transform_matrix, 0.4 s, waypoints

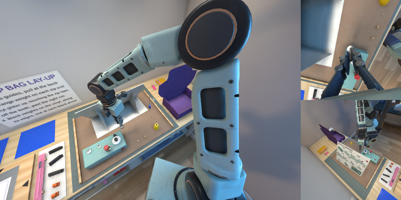R 218 417 1001, 0 -1 -100, -14 -99 1, 8. Base. Camera -5 158 1525, 63 19 -75, 29 -96 0
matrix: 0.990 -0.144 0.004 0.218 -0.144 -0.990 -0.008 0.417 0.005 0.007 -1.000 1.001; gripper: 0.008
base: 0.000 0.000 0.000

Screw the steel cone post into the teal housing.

matrix: 0.975 0.222 0.000 0.126 0.222 -0.975 -0.002 0.485 0.000 0.002 -1.000 1.010; gripper: 0.000
